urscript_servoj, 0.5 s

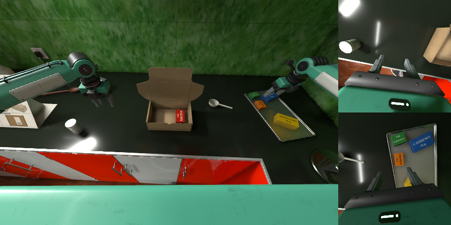R joints 68 67 -69 75 83 -75 -4, 652 -585 150, 22 4 -97, 17 -99 0, 69. L joints 79 59 -81 110 84 -92 51, 546 307 189, 0 0 -100, 0 -100 0, 60. Torso joints 709. Base. Head 0 52. Camera 130 -1 653, 61 0 -79, -1 -100 0
servoj([1.1834, 1.1723, -1.2041, 1.3027, 1.4424, -1.3089, -0.0699]) # right
rq_move(96) # right
servoj([1.3798, 1.0219, -1.4088, 1.9168, 1.4708, -1.6028, 0.8891]) # left
rq_move(116) # left
set_torso([0.709])
set_base([0.000, 0.000, 0.0000])
set_head([-0.0053, 0.9053])

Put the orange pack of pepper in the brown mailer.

servoj([1.1117, 1.0933, -1.2059, 1.1294, 1.4369, -1.2217, -0.1792]) # right
servoj([1.3795, 1.0232, -1.4087, 1.9189, 1.4708, -1.6026, 0.8899]) # left
